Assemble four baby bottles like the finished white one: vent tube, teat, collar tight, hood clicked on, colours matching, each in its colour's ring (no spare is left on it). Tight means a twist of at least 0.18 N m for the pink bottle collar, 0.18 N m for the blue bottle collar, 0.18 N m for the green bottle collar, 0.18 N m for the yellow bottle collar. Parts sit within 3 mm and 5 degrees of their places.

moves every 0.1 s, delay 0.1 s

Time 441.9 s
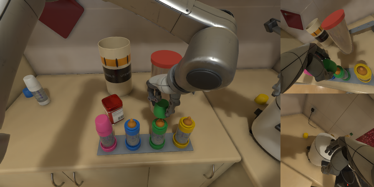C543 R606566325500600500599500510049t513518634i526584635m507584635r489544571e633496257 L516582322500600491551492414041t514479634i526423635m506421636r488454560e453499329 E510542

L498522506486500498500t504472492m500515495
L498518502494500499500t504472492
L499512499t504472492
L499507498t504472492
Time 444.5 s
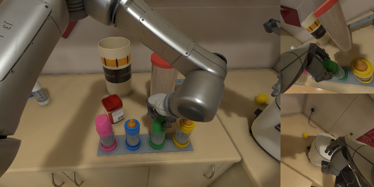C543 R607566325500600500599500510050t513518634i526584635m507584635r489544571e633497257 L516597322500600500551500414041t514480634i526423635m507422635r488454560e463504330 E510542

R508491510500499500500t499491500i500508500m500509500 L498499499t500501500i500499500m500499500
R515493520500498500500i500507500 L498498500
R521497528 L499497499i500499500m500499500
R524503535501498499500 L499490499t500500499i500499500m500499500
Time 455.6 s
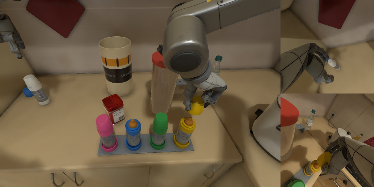C543 R543578323500600499594500535041t514521634i526579635m506578635r489546560e592489296 L395551361500600500558500419062t512489634i525411635m507410635r489457571e358515271 E510542

R500517504489500499500t501529492m500486496
R500522508483500499500t501529492
R500523508484500499500t501529492
R501521503490500500500t501529492
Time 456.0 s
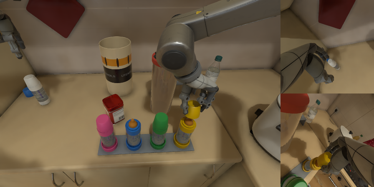C543 R543587325502597478594506534041t514521634i526579636m506578636r489546560e590498303 L395551361500600500558500419062t512489634i525411635m507410635r489457571e358515271 E510542

R501516499t501529492i498484496m500486495
R501510498t501529492
R501506498t501529492
R501506499t501529492
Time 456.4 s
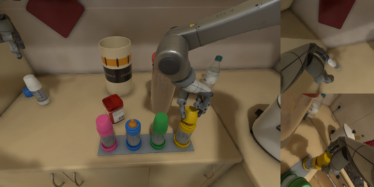C543 R543593325501597474594508534041t514521634i526579635m507578636r489546560e590502306 L395551361500600500558500419062t512489634i525411635m507410635r489457571e357515271 E510542

R501505499t501529492
R501503499t501529492
R501501497t501529492e497498500
R501500495501500500500t501529492e497497500
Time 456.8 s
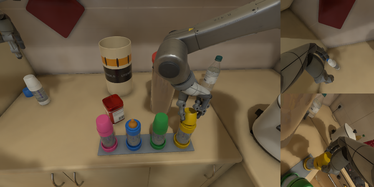C543 R543595325501597474594508534041t514521634i526579635m507578636r489546560e589502306 L395551361500600500558500419062t512489634i525411635m507410635r489457571e358515270 E510542

R501500493504500500500t501529492
R501500492506500501500t501529492
R501500492509500501500t501529492
R502501493512500500500t501529492
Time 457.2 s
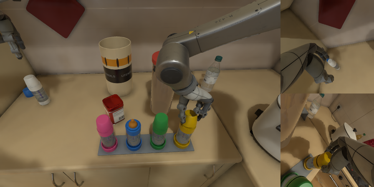C543 R543595323501599483594505534041t514521634i526579635m507578636r489546560e589500305 L395552361500600500558500419062t512489634i525411635m507410635r489457571e358515270 E510542

R501502495512500500500t501529492
R501502497511500501500t501529492
R501503498508500501500t501529492
R501504498t501529492
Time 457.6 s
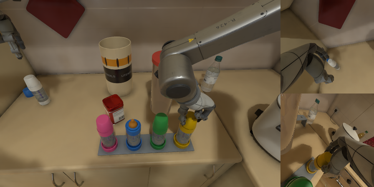C543 R543597322500600500594500535041t514521634i526579635m507578635r489546560e588498305 L395552361500600500558500419062t512489634i525411635m507410635r489457571e358515271 E510542

R501506499t501529492
R501508500t501529492m500487496
Rt501529492
R501507499t503530492i498486497m500486495
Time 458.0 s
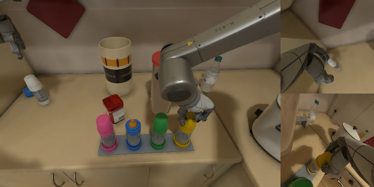C542 R543597323500600500594500535041t514521634i526578635m507578635r489546560e588499306 L395552361500600500558500419062t512489634i525411635m507410635r489457571e358515271 E510542

Rt503529492
Rt503529493
Rt503529493
R501504499t501515498i499493499m500493499 L505500499500498500500
R501499499t500501500i500500501m500499500 L512501497500495500500
R501497499t500499500i500501500m500501500 L523506495500492500500
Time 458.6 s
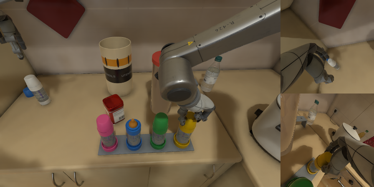C543 R543597323500600500594500535043t513520634i526579636m507578635r489546560e588499305 L397552361500600500561500421062t512489634i525411635m507410635r489457571e359514273 E510542

L533512493500490500500
R501493498t500500499i500501500m500501500 L539518491500489501500e517485528
R501485498t500499500i500501500m500501500 L544522490499489501500
R502477499t499496500i500505500m500505500 L547523490500489500500
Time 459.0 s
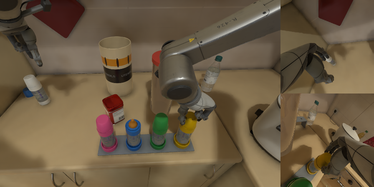C543 R543594322500600500594500535045t513519633i526581636m507580635r489546560e589497303 L413560357499600500573501432062t512489634i525411635m507410635r489457571e365509284 E510542

R504471500t499494500i500508500m500509500r500498505e507484485 L548524491500489500500
R513467501500502500500t499494500i499508500m500509500r500499506 L548524491499489500500
R525466503500504500500r500499507 L548524491499489499500e540491544
R537469504500505500500r500499506 L545523491500489499500
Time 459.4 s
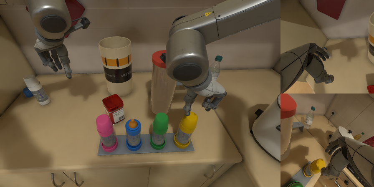C543 R548580324500600500595500532061t512512634i526589636m507589635r489545566e597489294 L434571354500600500584500445062t512489634i525411635m507410635r489457571e380504302 E510542

R545472502500506500500i500501500 L540520492500490500500
R548475500500506500500r500499503 L531516494500492500500
R548477500500506499500e534499467 L520513496500494499500
R548479499500506499500e531500466 L512510497500496499500
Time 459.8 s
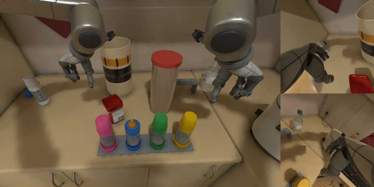C543 R568569325499600500597501523062t512511634i525590636m507590635r489543571e613488279 L447579352499600501590501457062t512489634i525411635m507410635r489457571e392504315 E510542

R548479498500506499500 L505507497
R549479498501506499500 L502503498499499500500
R549479498501505499500 L501501499
R546479499500504499500 L500500499500500500500
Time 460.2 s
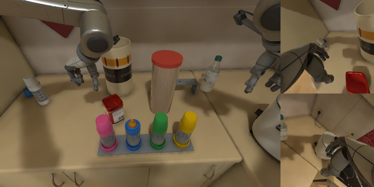C543 R590559324499600500599501515062t512511634i525590636m507590635r489543571e627491263 L449581351500600500591500459062t512489634i525411635m507410635r489457571e395505317 E510542

R539480500500504499500
R529484500500503499500e508502485
R521488500500502499500
R513491500
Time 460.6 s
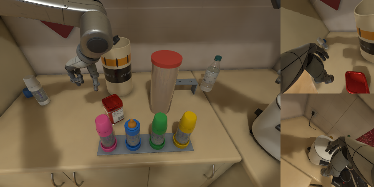C543 R604553325499600500599501511062t512511634i525590636m507590635r489543571e632493254 L449581352500600500591500459062t512489634i525411635m507410635r489457571e394505317 E510542

R507495500501501499500
R504498500
R501499499500501499500
hold
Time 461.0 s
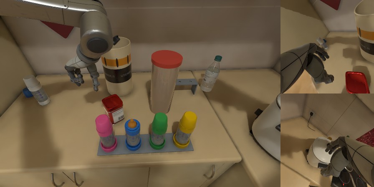C543 R607551325500600500600500510062t512511634i525590636m507590635r489543571e633493253 L449581352500600500591500459062t512489634i525411635m507410635r489457571e394505317 E510542

R499499499
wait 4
R498499499 L499499499
hold
L499500499
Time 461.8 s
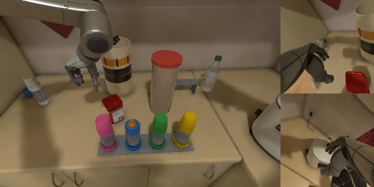C543 R606551325500600500600500509062t512511634i525590636m507590635r489543571e632493254 L449581352500600500591500459062t512489634i525411635m507410635r489457571e394505317 E510542

L499500499
hold
B500501499
B498507495
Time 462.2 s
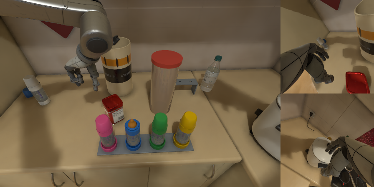C543 R606551325500600500600500509062t512511634i525590636m507590635r489543571e632493254 L448582352500600500591500459062t512489634i525411635m507410635r489457571e394505317 E510542

B493519487
B489533477
B486544470
B484552466
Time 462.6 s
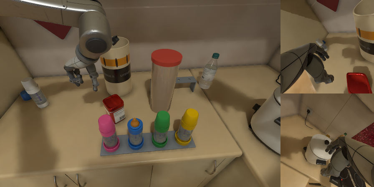C543 R605551325500600500600500509062t512511634i525590636m507590635r489543571e630493254 L447581351499600500591501459062t512489634i525411635m507410635r489457571e392505316 E509542

B483556463
B483556462
B484551465
B486544470
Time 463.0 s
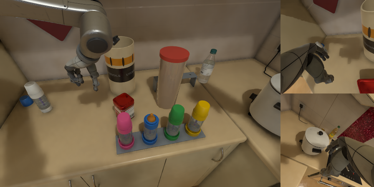C543 R607551325500600500600500509062t512511634i525590636m507590635r489543571e633493254 L449582352500600500591500459062t512489634i525411635m507410635r489457571e395505317 E510542

B489534477
B493521486
hold
hold
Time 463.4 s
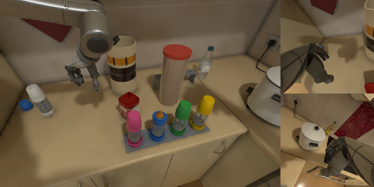C542 R607551325500600500600500509062t512511634i525590636m507590635r489543571e634493254 L449582352500600500591500459062t512489634i525411635m507410635r489457571e397505318 E510542

hold
hold
hold
hold
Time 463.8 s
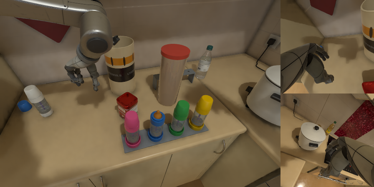C543 R606551325500600500600500509062t512511634i525590636m507590635r489543571e632493254 L448581351500600500591500459062t512489634i525411635m507410635r489457571e394505317 E510542

hold
hold
hold
hold
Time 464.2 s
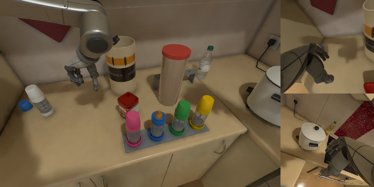C543 R606551325500600500600500509062t512511634i525590636m507590635r489543571e632493254 L449582352500600500591500459062t512489634i525411635m507410635r489457571e394505317 E510542

E503500
E516500
E531500
E535500
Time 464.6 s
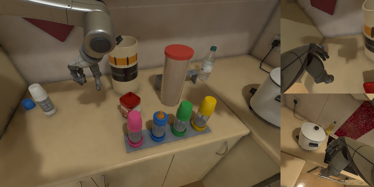C543 R612551319500600500600500504062t512511634i525590636m507590635r489543571e634493246 L455582354500600500589500454062t512489634i525411635m507410635r489457571e399505323 E513542

hold
hold
hold
hold
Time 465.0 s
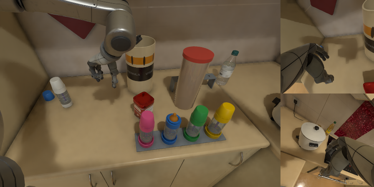C543 R619551309500600500600500495062t512511634i525590636m507590635r489543571e635493235 L466582357500600500584500446062t512489634i525411635m507410635r489457571e408505331 E518542

hold
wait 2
L493499500500495500500t500502500i500497500m500498500
L484498501500490500500m500497500
L474497503500485500500e490495492
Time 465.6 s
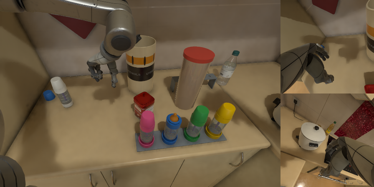C543 R619551309500600500600500495062t512511634i525590636m507590635r489543571e634493235 L463581358500600500588500453065t512490634i525408635m507408635r489457571e406506330 E518542

L466495505500480500500e487491488
L461492509500475500500e486491486
L457490513500472500500e485496488
L456489515500470500500e485502491
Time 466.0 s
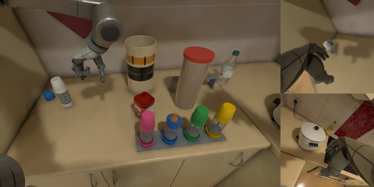C543 R619551309500600500600500495062t512511634i525590636m507590635r489543571e635493235 L447578362500600500599500487067t512490634i525408635m507407635r489457571e399503324 E518542

L457491517500470501500
L457493518500471501500
L457496518501471501500
L456499518501472501500
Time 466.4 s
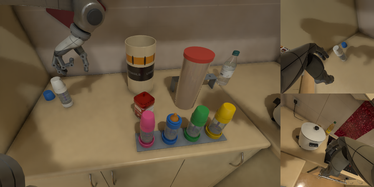C543 R619551309500600500600500495062t512511634i525590636m507590635r489543571e635493235 L428575370500600500595500533067t512490633i525408635m507407635r489457571e393506321 E518542

L455503517500473501500
L455507517500475501500
L455510517501477500500e498511505
L455514516501479501500e499512506
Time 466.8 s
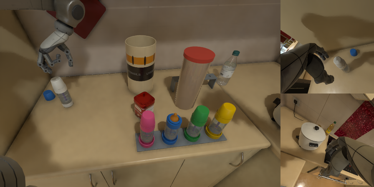C543 R619551309500600500600500495062t512511634i525590636m507590635r489543571e635493235 L408578378501600499575500566067t512490633i525408635m507407635r489457571e390511322 E518542

L456517514501480501500e500516508
L457521513501482501500e502518510
L458524512501484501500
L460528511501485501500
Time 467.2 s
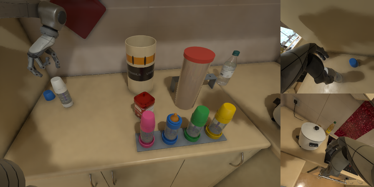C543 R619551309500600500600500495062t512511634i525590636m507590635r489543571e635493235 L388588385500600499552501585067t512490633i525408635m507407635r489457571e390519325 E518542

L463531510501487500500
L467535509501489500500
L472538507501491501500
L480537504501493501500
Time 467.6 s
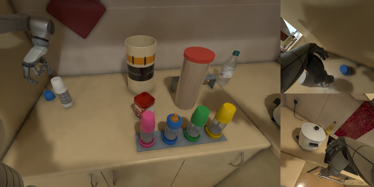C543 R619551309500600500600500495062t512511634i525590636m507590635r489543571e635493235 L373603389501600499536501593067t512490633i525408635m507407635r489457571e392533331 E518542

L487533502501495501500
L494526501
L499518499501499500500
L501511498
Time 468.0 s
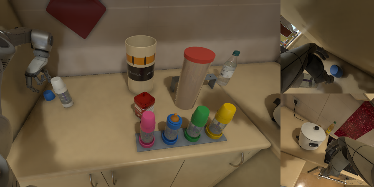C543 R619551309500600500600500495062t512511634i525590636m507590635r489543571e635493234 L369615390501600499530501595067t512490633i525408635m507407635r489457571e394543334 E518542

L501506498
L501502498
L501500499
hold
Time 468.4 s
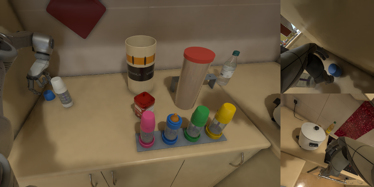C543 R619551309500600500600500495062t512511634i525590636m507590635r489543571e635493235 L369617390500600500530500595067t512490633i525408635m507407635r489457571e394544334 E518542

hold
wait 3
L501497497
hold
hold
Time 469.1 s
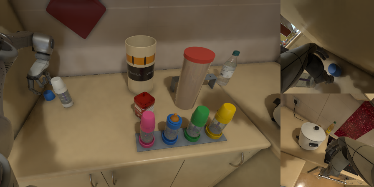C543 R619551309500600500600500495062t512511634i525590636m507590635r489543571e635493235 L369617390500600500530500595067t512490633i525408635m507407635r489457571e394544334 E518542

hold
L501506497
L502513497
L502517498501500501500
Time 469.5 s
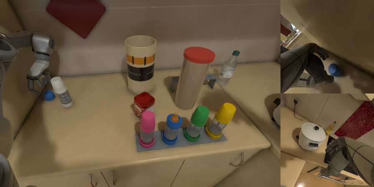C543 R619551309500600500600500495062t512511634i525590636m507590635r489543571e635493235 L369619390500600500530500595067t512490633i525408635m507407635r489457571e394545334 E518542

L501519498
L501518497
L501515498t500497500i500502500m500502500
L501510498t501494500i500506500m500505500
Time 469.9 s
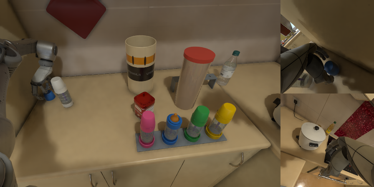C543 R619551309500600500600500495062t512511634i525590636m507590635r489543571e635493235 L369628389500600500530500595067t512490633i525408635m507407635r489457571e394550335 E518542

L501507498
Lt501495500i500505500m500505500
Lt501496500i500505500m500505500
Lt501496500i500505500m500505500
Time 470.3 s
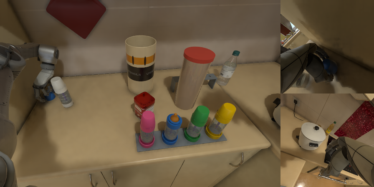C543 R619551309500600500600500495062t512511634i525590636m507590635r489543571e635493235 L370631390500600500530500595054t513484634i525414635m507413635r489457571e395552335 E518542

Li500505500m500505500
Lt500497501i500504500m500505500
Lt500497501i500504500m500505500
Lt500501500i500499500m500505500
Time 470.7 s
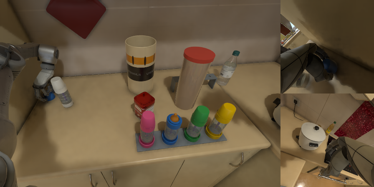C543 R619551309500600500600500495062t512511634i525590636m507590635r489543571e635493235 L369631390500600500530500595046t513481634i525419635m507419635r489457571e395552335 E518542

Lm500505500
Lt501494499i500502500m500502499
Lt501484498i500507499m500504498r500499497
Lt502476495i499511498m500507497r500500497
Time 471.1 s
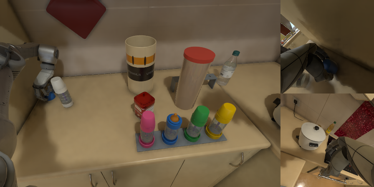C543 R619551309500600500600500495062t512511634i525590636m507590635r489543571e635493235 L370631390500600500530500595044t513481634i525420635m507422635r489457571e395552335 E518542

Lt502477495i499511498m500510497r500500497
L500497498t502478495m500511497r500500497
L501490498t501479496i499512498r500500497
L501480498t501479496r500500497
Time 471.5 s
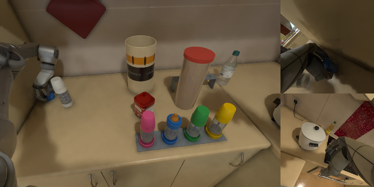C543 R619551309500600500600500495062t512511634i525590636m507590635r489543571e635493235 L369630390500600500530500595042t514479634i526420635m507422635r489456567e394551335 E518542

L503468498500502500500t502478495r500499497
L505459499500503500500t502478495i498511498r500499497
L509452500500505500500t502478495r500499497
L514448500499506500500t502478495r500499497
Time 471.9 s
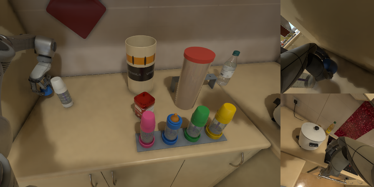C543 R619551309500600500600500495062t512511634i525590636m507590635r489543571e635493235 L371615390500600501534499594041t514479634i526421635m507422635r489456563e392539332 E518542

L521449501499507500500t502478495
L528453502500508500500t502478495r500499499
L534457501500510500500t502478495r500499499
L539461499499511500500t502478495
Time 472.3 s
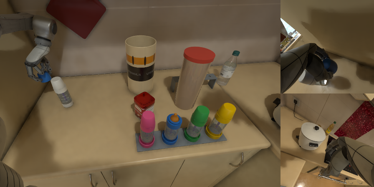C543 R619551309500600500600500495062t512511634i525590636m507590635r489543571e635493235 L381594391500600501545499589042t514479634i526421635m507422635r489454561e393525330 E518542

L544468497499513500500t502478495
L548473496499514500500t502478495e514479501
L550479493499514500500t502478495e515481502
L552484491500515500500t502478495
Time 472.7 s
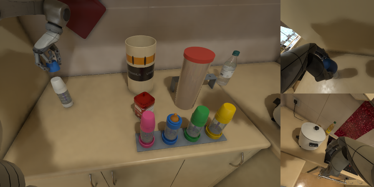C543 R619551309500600500600500495062t512511634i525590636m507590635r489543571e635493235 L400581390499600501562500578042t514479634i526421635m507422635r489454560e397515329 E518542

L552488489500516500500t502478495m499510497
L552491488499517499500t502478495e521483504
L552495486499517499500t502478495e523483505
L553496484499518499500t502478495e521487505
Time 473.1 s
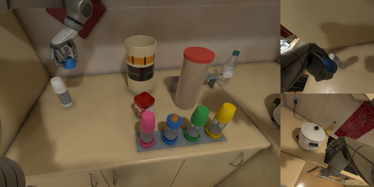C543 R619551309500600500600500495062t512511634i525590636m507590635r489543571e635493235 L423576386499600501580500560041t514479634i526420635m506422635r489454560e404508330 E518542

L552498482499519499500t502478495
L550500480499519499500t502478495
L549501479500519500500t502478495
L549502478500520500500t502478495
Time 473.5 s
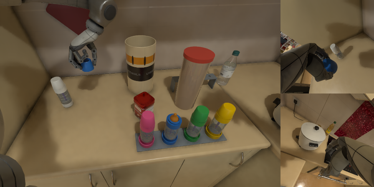C543 R619551309500600500600500495062t512511634i525590636m507590635r489543571e635493235 L446576378499600501594501535041t514479634i526420635m506422635r489454560e412504332 E518542

L549503477499521499500t502478495e530488505
L548503476499521499500t501478495e534483502
L547503475499521499500t501478495e532487502
L546503474499522499500t501478495e530492503
